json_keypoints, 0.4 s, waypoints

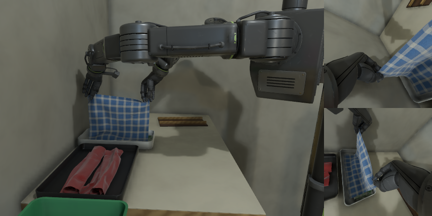R 526 86 183, -7 24 -97, 95 -28 -14, 0, tips 15 40 102, 19 47 105, 3 43 103, -11 42 102, -23 44 92. L 713 204 186, 26 22 -94, -65 76 0, 0, tips 13 -35 105, 20 -42 106, 2 -42 106, -10 -38 103, -23 -40 92. Base. Camera -33 826 373, 53 -81 -24, -83 -55 2
{"right": {"points": [534.4, 58.0, 299.0, 516.2, 89.2, 184.1, 535.2, 83.6, 181.3], "thumb": [15.1, 39.6, 101.7], "index": [18.7, 47.1, 105.1], "middle": [3.2, 43.4, 103.0], "ring": [-10.9, 41.9, 102.0], "little": [-22.7, 43.8, 92.1]}, "left": {"points": [682.1, 177.6, 299.2, 706.9, 211.6, 186.4, 719.8, 196.3, 186.4], "thumb": [12.7, -35.4, 104.7], "index": [20.3, -42.4, 105.7], "middle": [2.2, -41.6, 106.5], "ring": [-10.4, -38.3, 102.6], "little": [-23.1, -40.1, 92.0]}, "base": [0.0, 0.0, 0.000]}

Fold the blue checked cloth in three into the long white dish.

{"right": {"points": [537.5, 53.7, 293.3, 519.3, 84.9, 178.4, 538.4, 79.3, 175.6], "thumb": [15.3, 50.5, 95.6], "index": [16.8, 37.2, 100.7], "middle": [3.2, 42.8, 103.0], "little": [-22.6, 43.8, 92.2]}, "left": {"points": [684.9, 173.2, 294.5, 709.7, 207.3, 181.7, 722.6, 192.0, 181.7], "thumb": [15.4, -57.6, 94.7], "index": [16.4, -29.1, 99.7], "middle": [4.2, -33.4, 102.2], "ring": [-10.4, -38.7, 102.6], "little": [-23.1, -40.0, 92.0]}, "base": [0.0, -0.2, 0.000]}
